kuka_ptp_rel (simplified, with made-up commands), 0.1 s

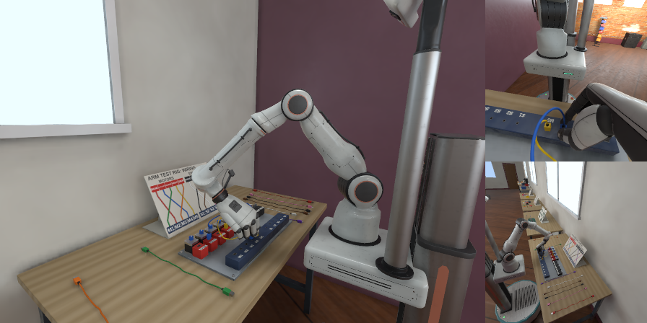R joints -26 34 102 -147 -103 78, 414 127 82, 0 -47 -88, -98 16 -8, 0, tips 19 52 177, 24 80 179, 9 64 89, -15 61 79, -31 60 72. Torso joints 520. Base. Camera -4 864 533, 52 -83 -19, -84 -54 2

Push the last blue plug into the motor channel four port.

SET_thumb({thumb_x 0.0, thumb_y 1.9, thumb_z -1.0})
SET_index({index_x 1.0, index_y -3.2, index_z -1.1})
